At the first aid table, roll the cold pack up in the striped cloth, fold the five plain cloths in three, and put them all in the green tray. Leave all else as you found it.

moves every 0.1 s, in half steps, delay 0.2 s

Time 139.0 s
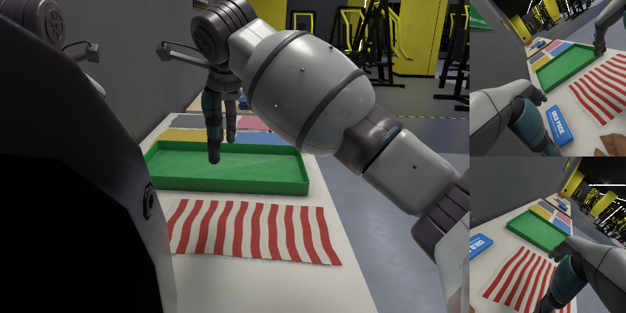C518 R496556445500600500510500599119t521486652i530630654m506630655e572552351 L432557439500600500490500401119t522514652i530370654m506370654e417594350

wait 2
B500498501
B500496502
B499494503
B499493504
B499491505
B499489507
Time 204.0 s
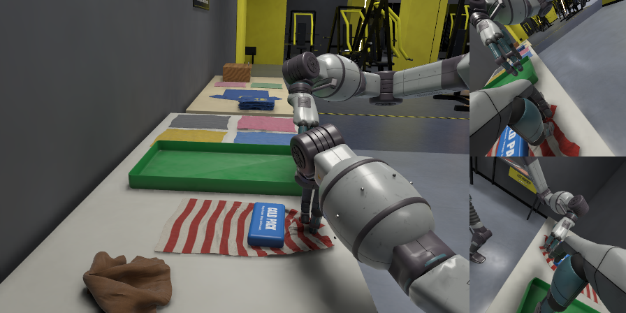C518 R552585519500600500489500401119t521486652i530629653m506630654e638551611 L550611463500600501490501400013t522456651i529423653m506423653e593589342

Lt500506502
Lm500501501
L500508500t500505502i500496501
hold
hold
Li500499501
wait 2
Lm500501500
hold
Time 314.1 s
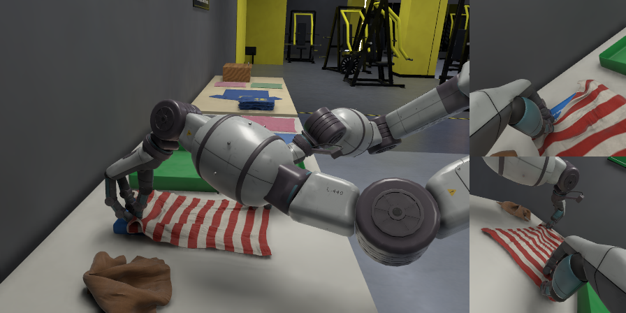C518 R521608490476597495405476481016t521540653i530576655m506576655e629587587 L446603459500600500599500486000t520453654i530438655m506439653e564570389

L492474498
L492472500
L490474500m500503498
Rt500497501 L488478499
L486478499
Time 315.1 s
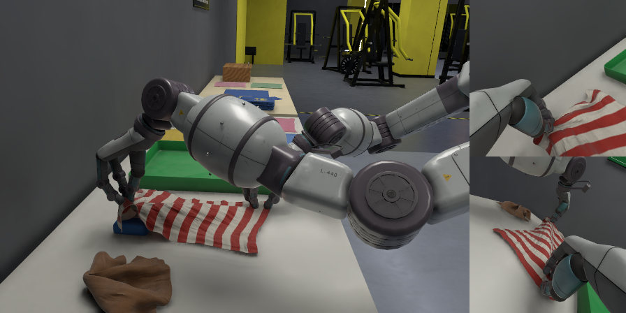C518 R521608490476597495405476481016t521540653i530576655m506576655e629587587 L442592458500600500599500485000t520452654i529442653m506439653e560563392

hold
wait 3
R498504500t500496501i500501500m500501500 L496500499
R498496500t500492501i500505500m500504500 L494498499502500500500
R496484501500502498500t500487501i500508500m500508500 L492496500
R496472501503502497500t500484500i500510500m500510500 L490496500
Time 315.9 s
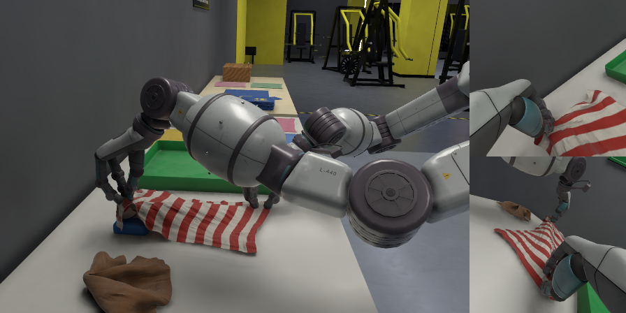C518 R521608490477597495405476481023t521536654i530579655m506579655e629587587 L441592458500600501599500485000t520452654i529442653m506439653e560563391

R491464502503502495500t500487500i500511500m500511500 L487496501500500502500
R488464506501500494500t500492499i500511500m500511500 L484500500
R483464512502498492500t500494499i500511500m500511500 L480502499
R480464516502498492500t500493500i500511500m500511500 L477502501
R475464521502500492500t500490500i500511500m500511500 L479502501
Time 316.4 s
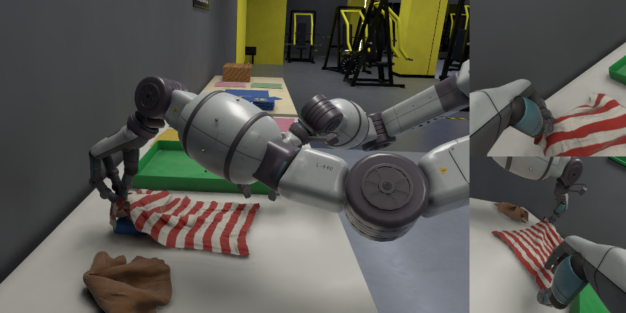C518 R518599492482598497404482481056t521519653i530596655m506596655e623584586 L437591458500600500599500485000t520452654i529442653m506439653e559560394

R472466522502500492500t500489500i500511500m500511500 L479500501
R472468522502498492500t500489500i500511500m500511500 L482500500
R471472520502498492500 L485500501
R471476520501498494500 L492502500
R469476520501498494500e477474501 L496502499
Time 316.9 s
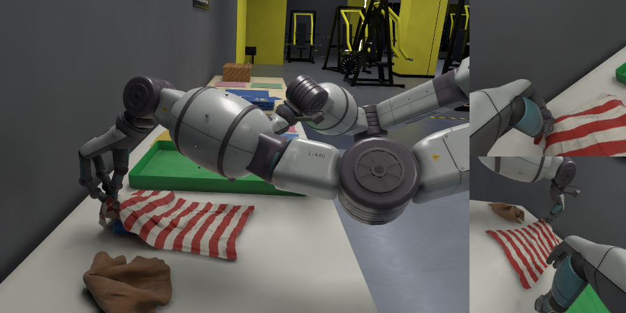C518 R511591498489599498403489480087t521505654i530612655m506612655e616577586 L432591458500600500599500485000t520452654i529442653m506439653e557556398

R467478517 L500506498
R465478517501500496500 L502508498
R463484516501498496500 L503514497
R461482518501498496500 L503516497
R461484518501498496500 L505518497
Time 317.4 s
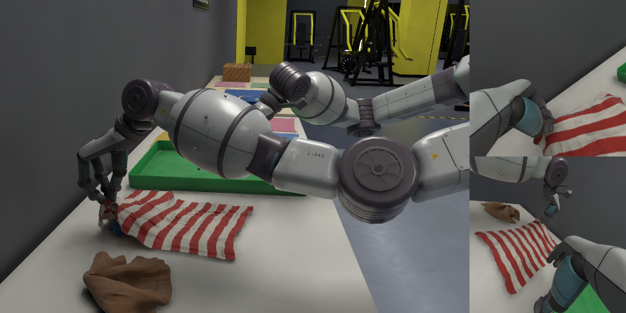C518 R503585502493600499403493478088t521504654i530612655m506612655e610572585 L432593458499600500599501485000t520452654i529442653m506439653e558557398

R461486518501498496500 L504518499
R461490518501498496500 L506518499
R459490517501498496500 L509518498
R460492515501498496500 L515518497
R460492515503496497500 L520520494
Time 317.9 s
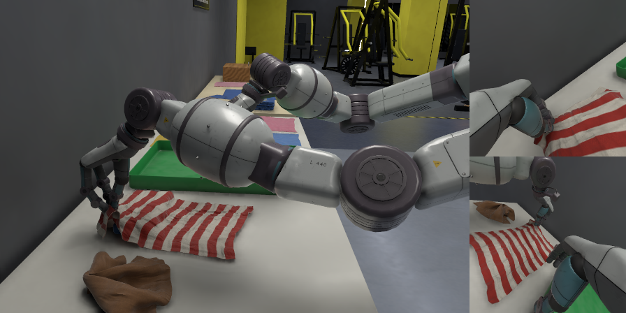C518 R493582507497600499403497476088t521504654i530612655m506612655e604568582 L434598457499600500599501485000t520452654i529442653m506439653e559560397

R464496512 L526520494
R467496511500496498500 L526518494e513524472
R475498509 L523514497
R482498506 L517510498
hold
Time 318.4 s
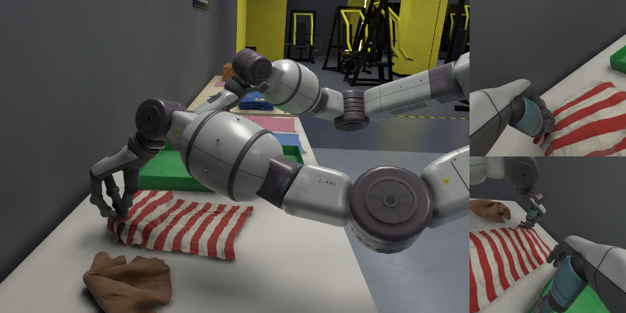C518 R485581510500600500404500473088t521504654i530612655m506612655e598565579 L440602456499600500599501485000t520452654i529442653m506439653e562567391

hold
R500500500
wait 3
L502500500
hold
hold
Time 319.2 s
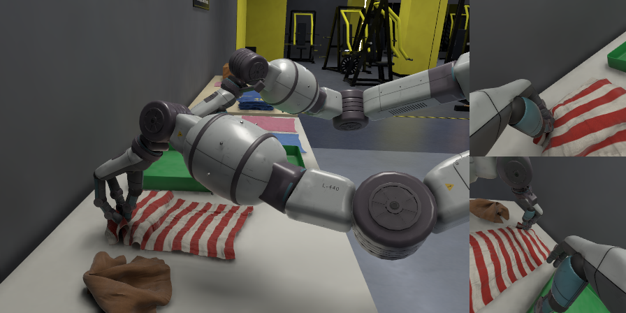C518 R484581510499600500404499473088t521504654i530612655m506612655e598565578 L441602456499600500599501485000t520452654i529442653m506439653e562568390

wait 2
Lt503485495i500502499m500498500
Lt502502498i500489502m500488501
Lt502513500i500479502m500485501
Lt502515499i500476500m500486500
Lt501513500i500479498m500488501
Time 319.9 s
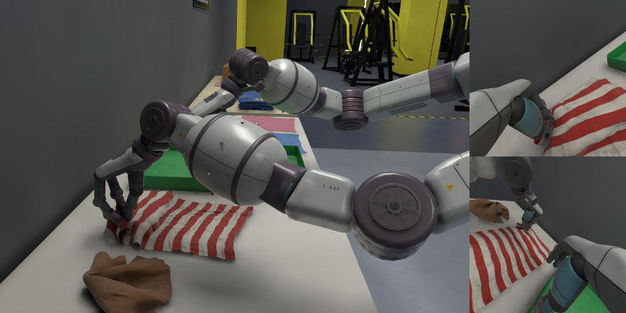C518 R484581510499600500404499473088t521504654i530612655m506612655e598565578 L441602456499600500599501485003t521455653i529434656m506429654e562568390

Li500490499
Li500498500
hold
hold
hold
hold
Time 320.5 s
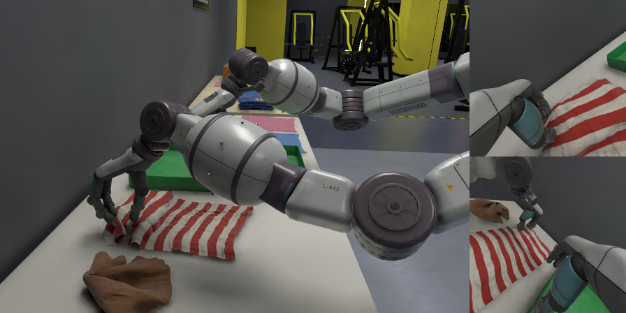C518 R484581510499600500404499473088t521504654i530612655m506612655e598565578 L441602456499600500599501485030t522468653i530416654m506417655e562568390

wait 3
L500492500
L500484500
L500474500
L500472498
L500478500
L500490500
hold
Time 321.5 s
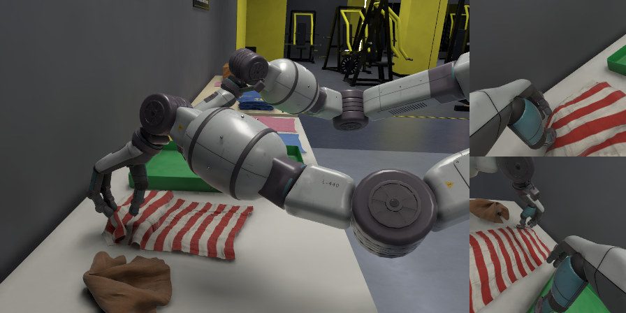C518 R484581510499600500404499473088t521504654i530612655m506612655e598565578 L441597456499600500599501485030t522468653i530416654m506417655e562566390

hold
R505502497t500502500i500497500m500497500 L507496497t500497500i500502500m500504500
R512506492500500502500t500506500i500494500m500493500 L518490494500502502500t500495500i500504500m500505500
R521510488499502506500t500509500i500491500m500490500 L529486488t500495500m500506499
R528512484498504508500t500511500i500490500m500489500 L538482484501504504500t500496500i500504500
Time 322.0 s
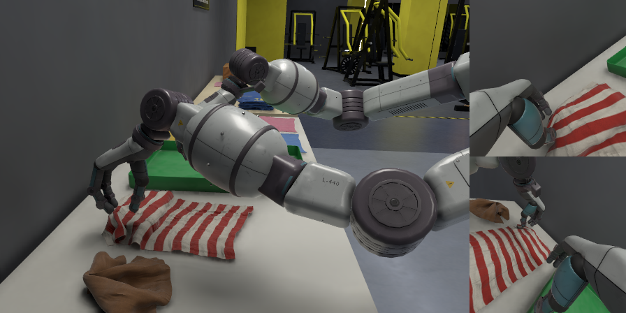C518 R485582509498600500404498473080t521508654i530608655m506607655e599566578 L443595455498600500599502484024t522464653i529419654m506421655e562567388

R533516483498504510500t500510500i500489500m500489500e527516516 L549482483501506506500t500497500i500504500m500502500
R534516479498504510500t500509500i500489500m500489500 L555488482501508506500t500501500i500499500m500499500
R534518479498504508500t500509500i500489500m500489500 L557494482501508504500t500496499i500502500m500502500
R532518479499502506500t500509500i500489500m500489500 L558498480503508505500t499500500i500501500m500501500e532530442
R529518480499502506500t500510500i500489500m500489500 L560502481503508507500t500498500i500501500e534530440
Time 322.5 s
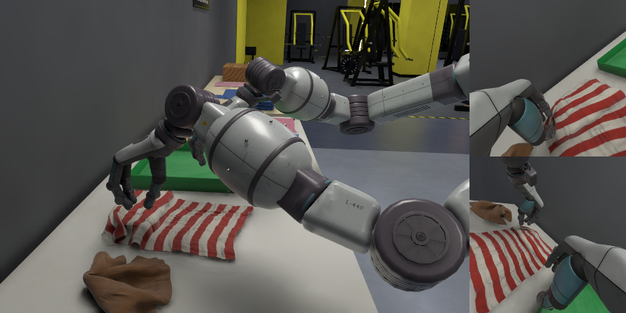C518 R492585504491600498403491477051t521521654i530592655m506592655e605571582 L455592451493600501598507480019t522461653i529421654m506423654e569575375

R529516480497502505500t500510500i500489500m500489500 L560504479503510507500t501492498i500505498m500502499
R530516478497502505500t500511500i500494500m500494500 L562502481503510505500t500500501i501500500m500499500
R527512480499500506500t500510500i500494500m500495500 L560500481503508505500t500499500i500501500m500501500
R527514480499500506500t501506498i500494498m500496498 L562502481501508504500t500496499i500503500m500502500
R525514481499502506500t500501500i500498500m500498500 L562506481501510506500t500502501i500500501m500499501
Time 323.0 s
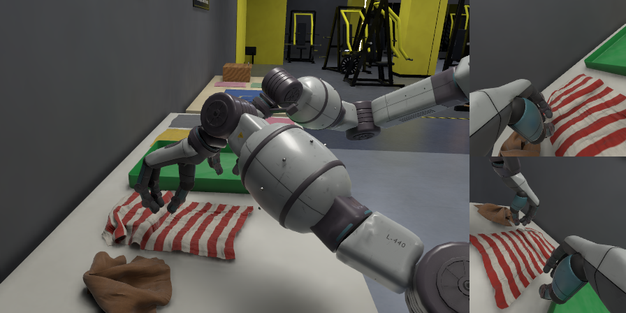C518 R500589499485599497404485478022t521536654i530579655m506578655e611576583 L470592446487599504595514472013t522458653i530424654m506424654e578583361

R525514479499502504500t500500499 L562504481503510507500t499503501
R523512481499502504500t500509498i500495499m500498499 L562506481503508505500
R521510482499500506500t500501500i500499500m500501500 L555504482503508505500t500502500i500499500e538512451
R518510486499500506500t500501500i500499499m500499499 L548504486501506504500e534508459
R513506489t500497502i500503501m500501501 L537504490501504504500
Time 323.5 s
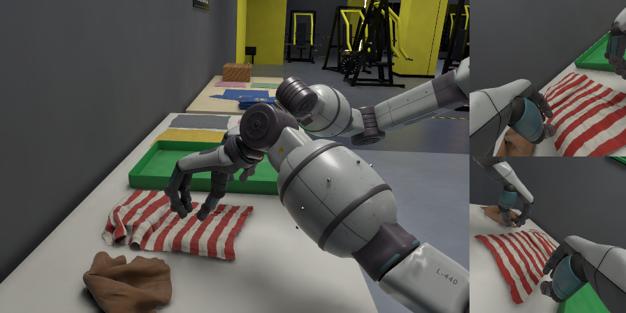C518 R506593494480598496404479480012t522542652i530574654m506576654e615580583 L487593441480598508591521465015t521460653i530424655m506424655e589589348

R508506494500502502500t500498501 L526502494502504502500
L513504497
R500502498
hold
hold
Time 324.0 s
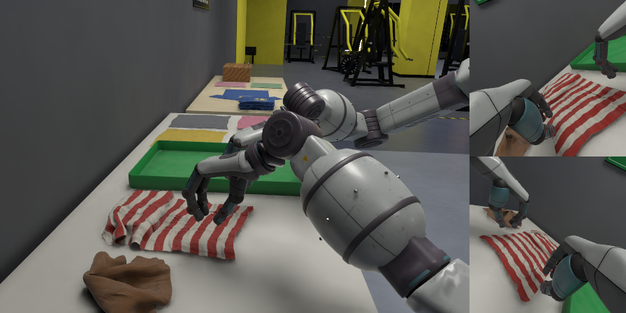C518 R507594492478598496404478480016t521539653i530576655m506576655e617582583 L491593440479597509590523463016t521460653i530424655m506424655e594590343

R501502496 L503504497
R500508490 L507510495500502500500
R500514484 L510518492
R500518482500500502500 L512522492500504502500
R500524482499500504500 L512528492500504502500
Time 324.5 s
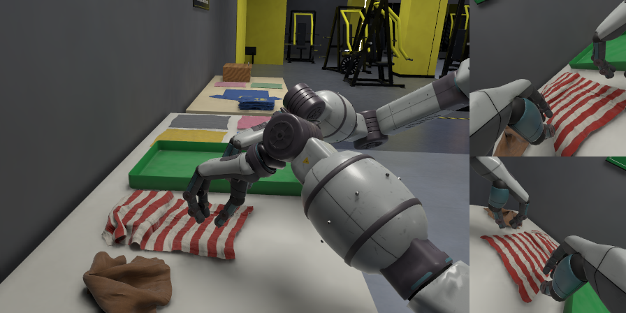C518 R507595490478598496404478480017t521539653i530576655m506576655e616583581 L492595439479597509590523462016t521460653i530424655m506424655e595590342

R502530484e506514493 L512532492502506502500
R501534488e505512495 L512536494
R500534492 L510538494
R499532494 L507534497
R498528498 L504528499
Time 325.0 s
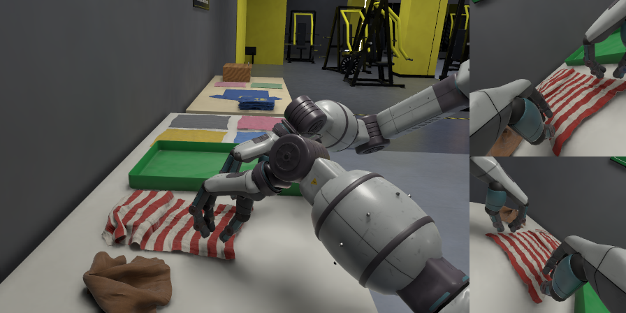C518 R507603487477597495405476480017t521539653i530576655m506576655e617587579 L495604437478597510588524460016t521460653i530424655m506424655e601594338

R500522500 L502522500
R500516500 L500516500
R500508500
hold
hold
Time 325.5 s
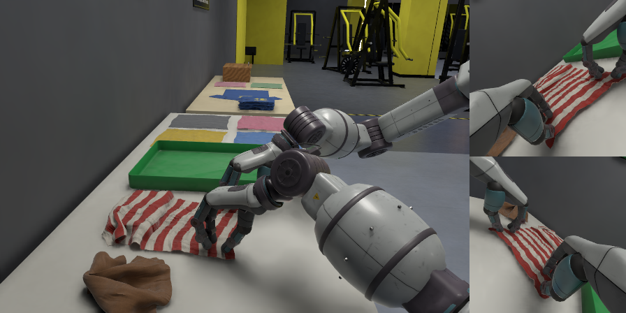C518 R507608486477597495405476480017t521539653i530576655m506576655e619589579 L496609437478597510588524460016t521460653i530424655m506424655e604595338

R500500500
R500502500 L500502500
L500504500
R500502500
R498502500 L500502500
R498504500 L500502500
L500504500
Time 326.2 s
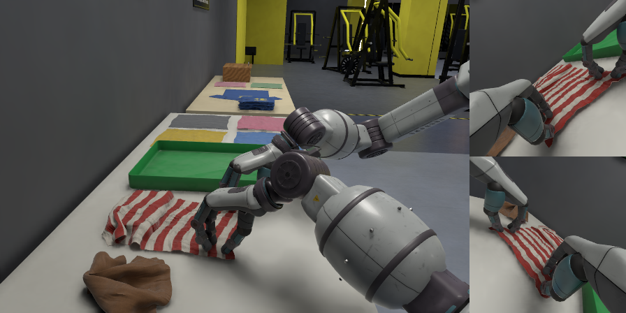C518 R507608486477597495405476480016t521539653i530576655m506576655e619589578 L496609437478597510588524460016t521460653i530424655m506424655e604596338

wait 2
R502504500 L502502500
R503504503 L506504501
R509504504 L512504503t500501500
R513504505 L518504504
R517504506 L521504505t500503501
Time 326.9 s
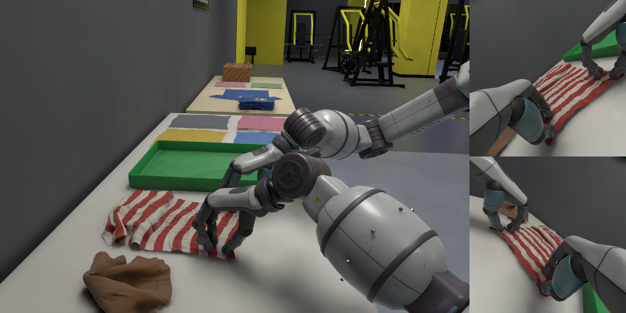C518 R508609487477597495405476480014t522542653i530576655m506576655e620589579 L498610437478597510588524460014t521458652i530424655m506424655e604596338

R517504508 L524504503t500504501
R517506508t499497501 L524504503
R517506508t499496501 L523506505t500505502
R517506506t499495501 L523508505t500506502
R517508508t499494501 L523508505
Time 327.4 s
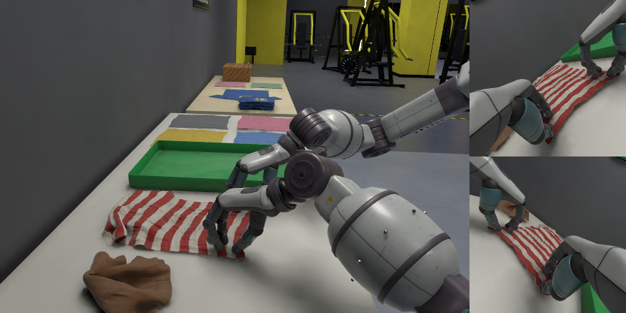C518 R512609488477597495405476480013t522543653i530576655m506576655e623589581 L503610438478597510588524460013t521458653i530424655m506424655e607597337

R517508508t499493501 L523508505t501508502
R519508508 L523508505
R519508506t499492502 L525508506t501509502
R517508508t499492502 L523510505
R517508508t499491502 L523510505t501510501
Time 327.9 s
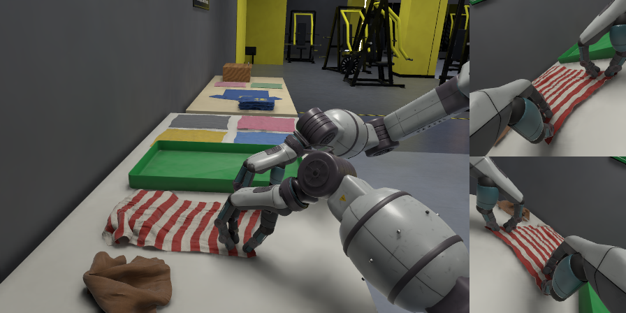C518 R517609490476597495405476480013t521543652i530576655m506576655e627589584 L509609439478597510588524460013t521457653i530424655m506424655e610599336

R517510508t499491502 L523508505
R519510506t499490502 L524508503t502510502
R519510508 L526510504t502510502
R517510508t499489502 L521510505
R513508507 L518510504
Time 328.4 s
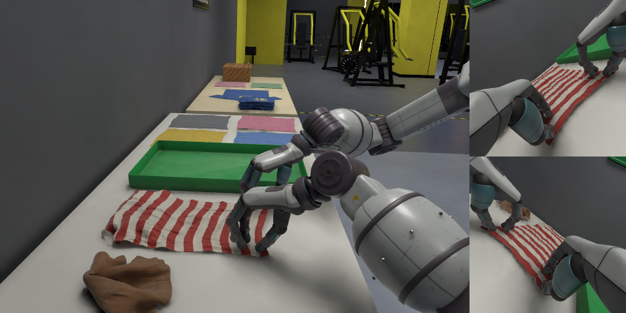C518 R521609492476597495405476480014t521542653i530576655m506576655e630588587 L515609440478597510588524460016t521460653i530424655m506424655e613600335

R507508504 L510508502
Rt499489502 L504510501
hold
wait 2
R502510502 L502508500t500508502
R505508503 L506508501
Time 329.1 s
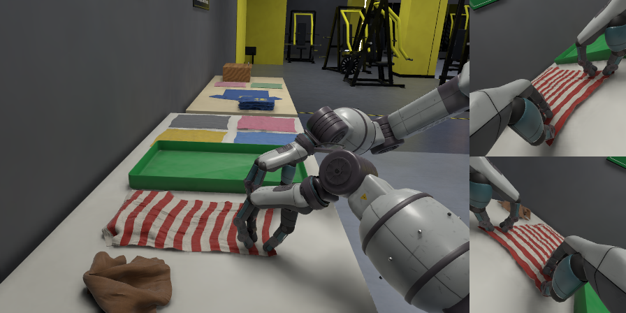C518 R523608492477597495405476480016t521540653i530576655m506576655e632588588 L518609441478597510588524460017t522461653i530424655m506424655e614600334

R511508505 L510506502t500507502
R513508505 L512506501
R511508505t500491502 L510508500
Rt500492502 L506508501
Lt500505501
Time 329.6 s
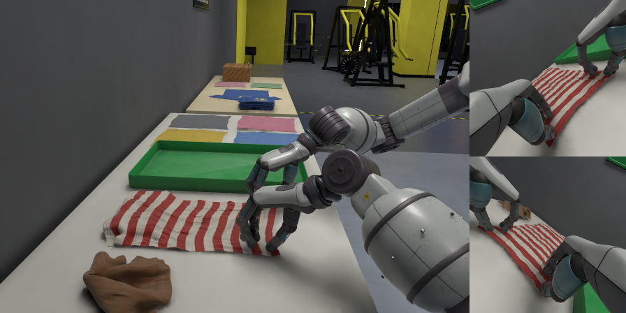C518 R525608493477597495405476480018t521538653i530576655m506576655e633588589 L520609441478597510588524460018t521462654i530424655m506424655e615601334

Rt500494502
hold
Rt500494501i500501500m500501500 Li500499500m500499500
R498504500t500490501i500504500m500504500 L498500502498500500500t501509501i500495500m500496500
R496494499500500498500t500486500i500508500m500508500 L495492503498498498500t501513501i500492500m500492500
R491480496501502496500t501482500i500510500m500510500 L491478504499498496500t500517500i500490500m500490500
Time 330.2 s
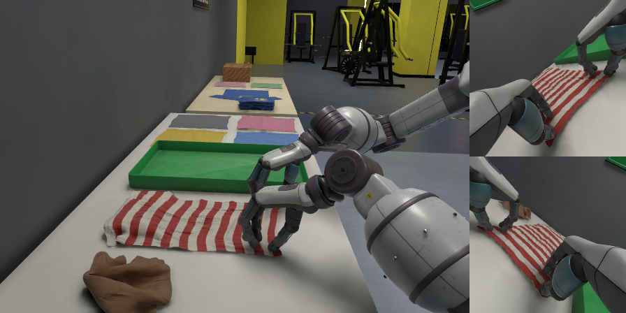C518 R525608493477597495405476480020t521537654i530577655m506577655e633587589 L520609441478597510588524460020t521463654i530423655m506422655e615601334

R487468495501504496500t501482499i500511500m500511500 L487466505499496496500t500514499i500489500m500489500
R481466494499504496500t500493499i500511500m500511500 L480464506499496496500t500507499i500489500m500489500
R475472494497504495500t500497499i500511500m500511500 L475472509499496494500t500504499i500489500m500489500
R464476496497504493500t500498499i500511500m500511500 L467476511501496494500t500505500i500489500m500489500
R457478498497504493500t500494500i500511500m500511500 L458478511502494492500t500508500i500489500m500489500
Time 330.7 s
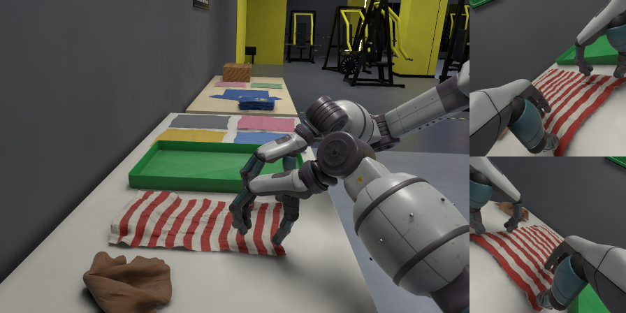C518 R522601492480598495404480483056t522517654i530594655m506594655e626586586 L516602442482598508590520462055t522481653i530406655m506406655e607599339

R451480497495504495500t500491500i500511500m500511500 L452480512504494493500t500510500i500489500m500489500
R447484498495506495500t500489500i500511500m500511500e460490478 L448480513503494495500t500511500i500489500m500489500
R443484499497506495500t500489500i500511500m500511500 L445484514503494495500t500512500i500489500m500489500
R438484500497504495500t500490500i500509500m500509500 L441484515503494495500t500510500i500491500m500491500
R436486500495504495500 L437486514503496495500
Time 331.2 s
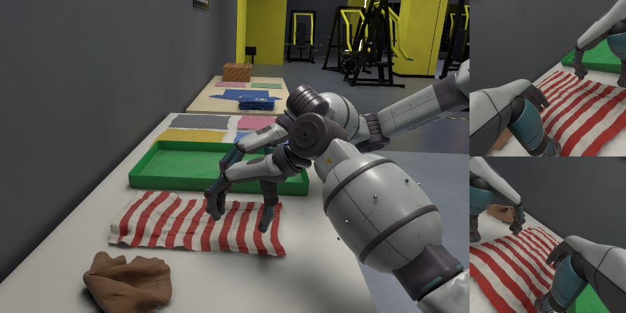C518 R509596492486599493402485488086t522505653i530612655m505611655e616584580 L504597446488599510593515467087t522495654i530388655m506388655e597596348

R434488499495504495500 L437488514501496494500
R434490499497504495500 L437490514501494494500e459476536
R434492501497506495500 L437492516503494495500
R436494502497506495500 L437494516503494495500
R438498500497504495500 L439498515503494495500
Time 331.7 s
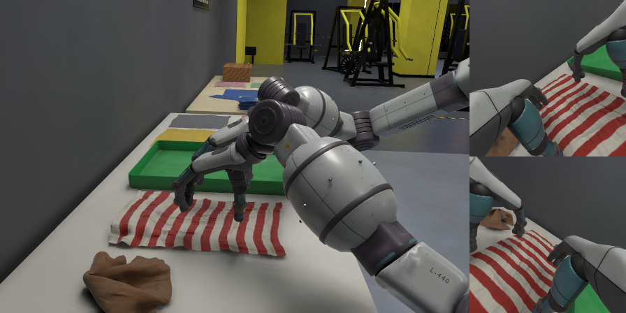C518 R492593492491599490401490492098t521499653i530617655m505617655e604581572 L488594450494599511595509472098t521502654i530383655m506383655e586591358

R438498500497504497500 L442496513503494497500
R441500499497504497500 L444498512503496497500
R443500499497504497500e469484474 L444502512503496497500
R445502500497504497500 L444502512503498497500
R444504502496504499500 L446504512502498498500
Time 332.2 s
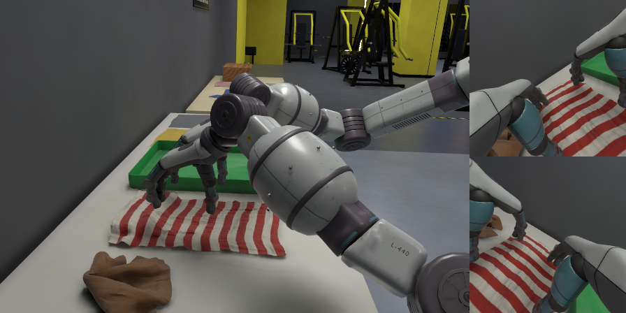C518 R476593491495599486400495496098t522499653i530617655m505617655e595578564 L472593454499599514597504476098t521502654i530383655m506383655e577585368

R445506500496502499500 L446504512502498498500
R443506499496502499500 L446508512503496497500
R443508499497502497500 L444506512
R442510501498504498500 L446510512502498498500
R445512500498504498500 L446512512502498498500
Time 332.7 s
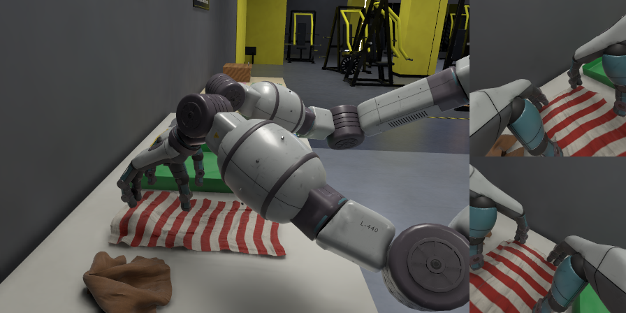C518 R461594492498599483400498498098t522499653i530617655m505617655e586574555 L458595457502599516598502478098t521502654i530383655m506383655e571579378

R449512501498502500500 L450514511503496497500
R455512500498502500500 L455512510
R465510500498502500500 L466510507502498498500
R473506500 L476506505
R485504501 L487504501
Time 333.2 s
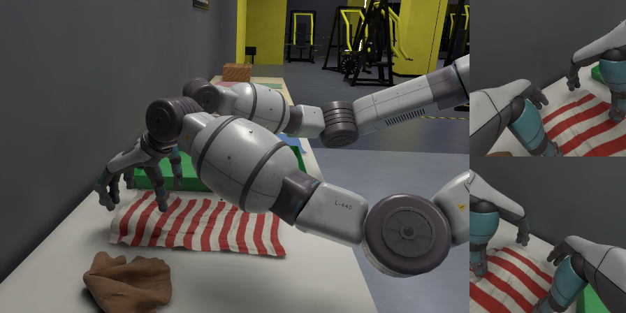C518 R449597492500598481400500500098t522499653i530617655m505617655e579569546 L447598460505598518598499480098t521502654i530383655m506383655e565573387

hold
hold
hold
R500504500t500498500i500502500m500502500 L500504500t500502500i500498500m500498500
R502508498t500495500i500506500m500506500 L500508500t500505500i500494500m500494500
